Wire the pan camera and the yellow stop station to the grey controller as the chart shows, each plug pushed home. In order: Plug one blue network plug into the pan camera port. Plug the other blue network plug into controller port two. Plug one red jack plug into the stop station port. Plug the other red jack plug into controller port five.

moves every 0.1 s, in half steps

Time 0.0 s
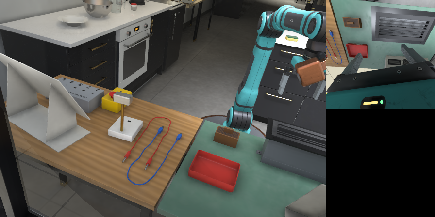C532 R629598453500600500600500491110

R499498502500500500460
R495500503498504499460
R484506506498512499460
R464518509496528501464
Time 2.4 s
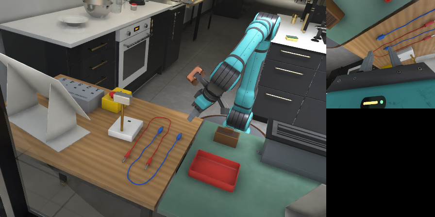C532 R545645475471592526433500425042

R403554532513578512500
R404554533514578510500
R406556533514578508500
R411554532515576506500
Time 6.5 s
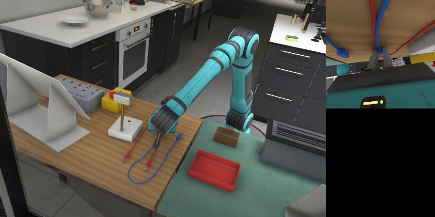C532 R518675490500571570400501500014

hold
hold
R499494502499500502500
R499480502
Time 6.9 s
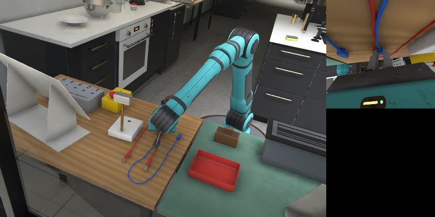C532 R518675490501572570400501500014

R499466502
R501454502
R503458503
hold
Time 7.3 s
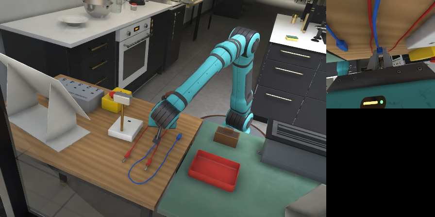C532 R517669490500572570400500500014

R502488501
hold
hold
hold
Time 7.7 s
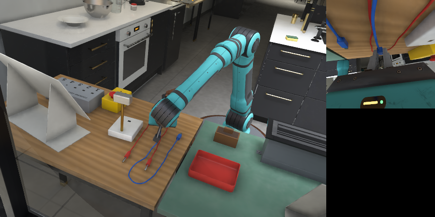C532 R517668490500572570400500500014

R501488502496492499500
R501478502494484500500
R503460503488466499500
R503446503482450499500
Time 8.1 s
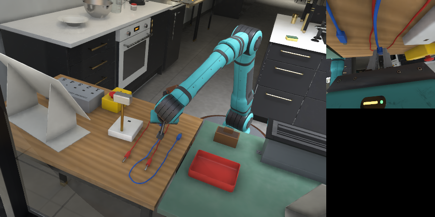C532 R517664490493574566401501488014

R503436503476436496500
R501432502475428493500
R498436501476424489500
R496440501478422488500
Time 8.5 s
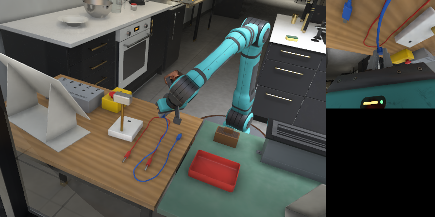C532 R517655491475582551411501455014

R493444502479422486500
R495450503481422485500
R495454503482422483500
R493458502484422481500
